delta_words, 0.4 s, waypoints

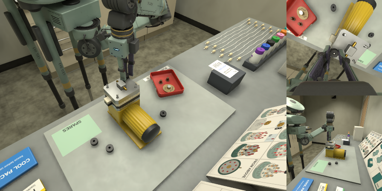R -55 392 464, 0 100 0, -38 0 -92, 23. Base. Camera 574, 1 74 67, 100 -2 0

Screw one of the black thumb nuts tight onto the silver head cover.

R left 2 away 1 cw 58 close 8 B500500500
